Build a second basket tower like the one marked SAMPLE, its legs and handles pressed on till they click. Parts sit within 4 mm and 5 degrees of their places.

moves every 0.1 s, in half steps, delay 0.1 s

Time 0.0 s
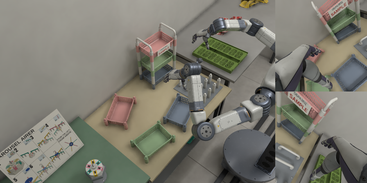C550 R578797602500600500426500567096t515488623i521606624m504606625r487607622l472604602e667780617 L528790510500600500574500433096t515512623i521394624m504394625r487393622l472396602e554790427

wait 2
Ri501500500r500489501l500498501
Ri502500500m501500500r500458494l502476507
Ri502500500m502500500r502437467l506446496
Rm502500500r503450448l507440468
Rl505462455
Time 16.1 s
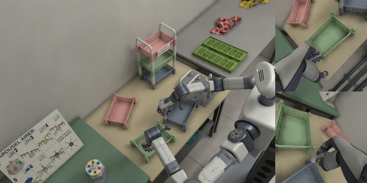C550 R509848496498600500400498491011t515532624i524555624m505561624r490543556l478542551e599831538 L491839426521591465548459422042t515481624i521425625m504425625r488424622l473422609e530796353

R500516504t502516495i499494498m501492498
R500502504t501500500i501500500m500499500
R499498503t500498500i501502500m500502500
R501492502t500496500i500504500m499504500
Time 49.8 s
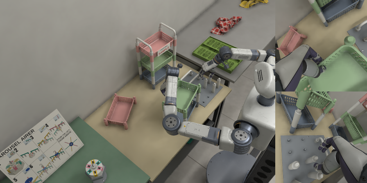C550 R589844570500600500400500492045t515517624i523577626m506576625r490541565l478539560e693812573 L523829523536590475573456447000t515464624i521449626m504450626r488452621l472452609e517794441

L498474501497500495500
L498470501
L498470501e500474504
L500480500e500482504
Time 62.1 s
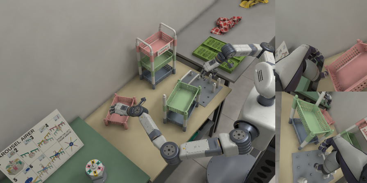C550 R587822548500600500401500485045t515517624i524577625m507577625r490540566l478539560e683802580 L432839498456587521579549463043t515482625i521425625m504425625r487424621l473422609e512805405

R565584541500498500500
R552576532500498500500
R534564523
R516540514
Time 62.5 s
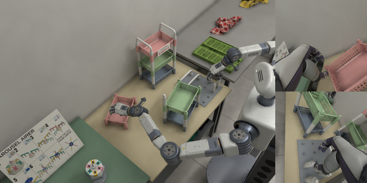C550 R599839556500600500401500483045t515517624i524577625m507577625r490540566l478539560e704787572 L432839498456587521579549463043t515482625i521425625m504425625r487424621l473422609e512805405

hold
hold
hold
R499516498t500505500i500495500m500496500
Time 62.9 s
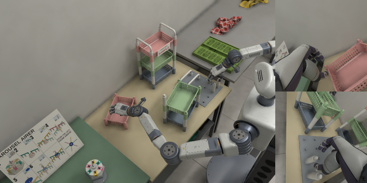C550 R602844558500600500401500483045t515517624i524577625m507577625r490540566l478539560e706784571 L432839498456587521579549463043t515482625i521425625m504425625r487424621l473422609e512805405

R499534498
R499550498i500495500m500496500
R497556499t500504500i500494500m500496500
R500554500i500495500m500496500
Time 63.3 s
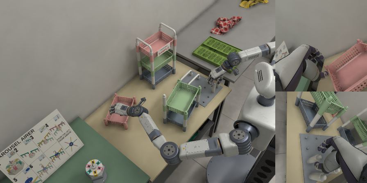C550 R601851557500600500401500483036t515521624i524572625m507573625r490540566l478539560e705786571 L432839498456587521579549463043t515482625i521425625m504425625r487424621l473422609e512805405

R500544500t500503500i500494500m500496500
R500528500t500503500i500494500m500496500
R500516500t500504500i500494500m500496500
R500506500t500504500i500494500m500496500
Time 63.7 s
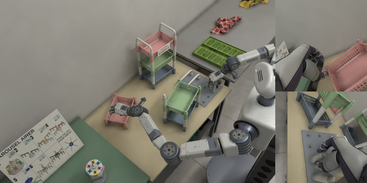C550 R601859558500600500401500483026t515525624i524564626m507567625r490540566l478539560e704790572 L432839498456587521579549463043t515482625i521425625m504425625r487424621l473422609e512805405

Rt500504500i500494500m500496500
Rt500504500i499494500m500496500
Rt500504500i499494499m500496500
Rt500499500i500499499m500495500
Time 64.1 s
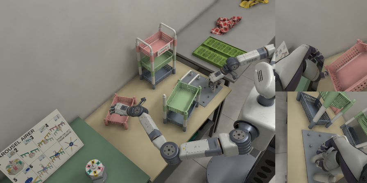C550 R601860558500600500401500483017t515528624i524558626m507563625r490540566l478539560e704790572 L432839498456587521579549463043t515482625i521425625m504425625r487424621l473422609e512805405

Rt501505499i499497499m499499500
R500496500t501512497i499495498m499497498r500501498l501501498
R500490500t501513497r500500497
R499470498t501511497r500500497l501500497
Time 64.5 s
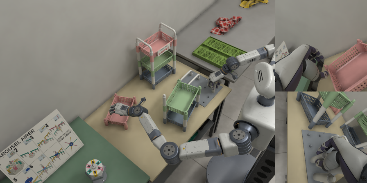C550 R601859558500600500401500483015t515529624i524557625m506562625r490541565l479539559e704790572 L432839498456587521579549463043t515482625i521425625m504425625r487424621l473422609e512805405

R497448495i499494498m500495498r500500497l500500497
R488420486r500500497
R478402473t501510497m500494498r500500497l500500498
R470394463r500500497l501501498
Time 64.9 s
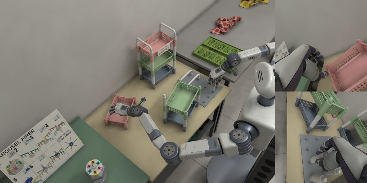C550 R600850556500600500401500483014t515530624i524556625m506562625r490540561l479540556e704788572 L432839498456587521579549463043t515482625i521425625m504425625r487424621l473422609e512805405

R467394461
R466396459t501512497r500501498l500501498
R465394457t501514496i498493498m500494497r500501498l500500498
R465396457m500493497l500500498e387538534
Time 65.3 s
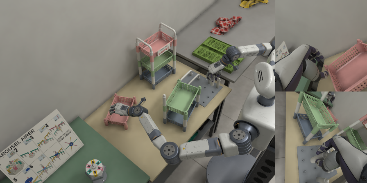C550 R593825547500600500401500483014t515530624i524556625m506562625r490541558l479541553e695796576 L432839498456587521579549463043t515482625i521425625m504425625r487424621l473422609e512805405

R464400455t502514496r499501499l500501499
R456412444r499501499l500501499
R445432431
R435458419
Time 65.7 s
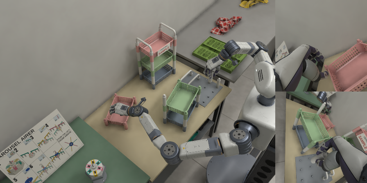C550 R585806537500600500401500483014t514530624i524556626m506562625r490542556l478541551e670801582 L432839498456587521579549463043t515482625i521425625m504425625r487424621l473422609e512805405

R429478412
R427488407
R426492405
R426494405
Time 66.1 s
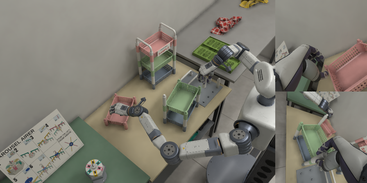C550 R571801519501600500401500483014t514530624i524556626m506562625r490542556l478542551e639799581 L432839498456587521579548463043t515482625i521425625m504425625r487424621l473422609e512805405

R428496406
R428494406
R429494408
R427494407
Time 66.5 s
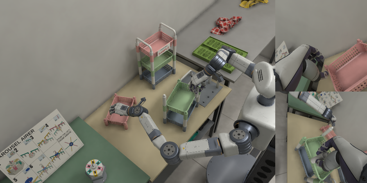C550 R556800500501600500401501483014t514530624i524556626m506562625r490542556l478542551e614794571 L432839498456587521579548463043t515482625i521425625m504425625r487424621l473422609e512805405

R428496409e420462435
R437500419e441450449
R452504439
R474504466
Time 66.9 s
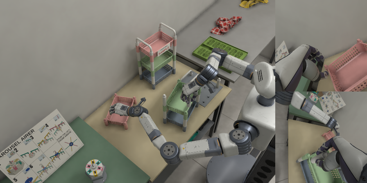C550 R543800483501600500401501483014t514530624i524556626m506562625r490542556l478542551e598787558 L432839498456587521579548463043t515482625i521425625m504425625r487424621l473422609e512805405

hold
hold
hold
hold
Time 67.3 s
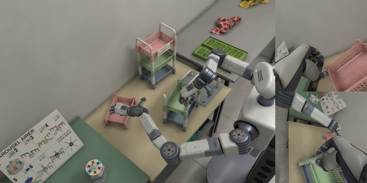C550 R541800480500600500401500483014t514530624i524556626m506562625r490542556l478542551e595785555 L432839498456587521579549463043t515482625i521425625m504425625r487424621l473422609e512805405

R498512496
R496524493
R496528493
R498524496
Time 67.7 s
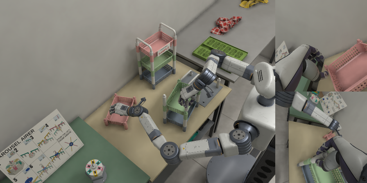C550 R540803479500600500401500483014t514530624i524556626m506562625r490542556l478542551e595787555 L432839498456587521579549463043t515482625i521425625m504425625r487424621l473422609e512805405

R499520498
R500518500
R501516502
R501514502
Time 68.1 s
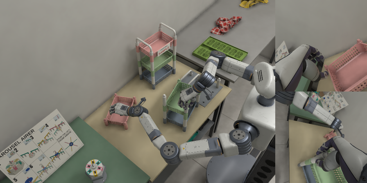C550 R540807479500600500401500483014t514530624i524556626m506562625r490542556l478542551e595789555 L432839498456587521579549463043t515482625i521425625m504425625r487424621l473422609e512805405

hold
hold
R500500500
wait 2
R501510502t503522493i498490496m499489495r500501500
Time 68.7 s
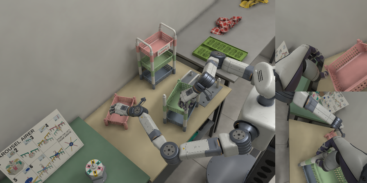C550 R540809479500600500401500483014t514530624i524556626m506562625r490542556l478542551e595791555 L432839498456587521579549463043t515482625i521425625m504425625r487424621l473422609e512805405

R501520502t504531488i497485494m499485493
R501526502t504531487
R500530500t504531487m499484493
R498534501i496486493m500485493
